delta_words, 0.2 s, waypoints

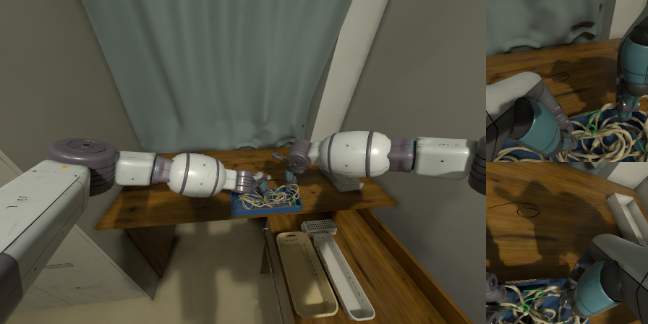R 228 577 583, -13 97 -23, 47 26 84, 0, tips 22 55 152, 24 73 154, 9 55 81. L 122 602 579, 50 86 1, 1 0 -100, 0, tips 23 -47 155, 26 -67 156, 9 -56 79. Base. Head 0 36. Camera 751, 0 58 81, 100 0 0

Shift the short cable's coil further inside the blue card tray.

R left 4 down 4 near 1t500503499i501497499m500500500 L right 0 open 1t501483495i502516495m500500500 B500500500
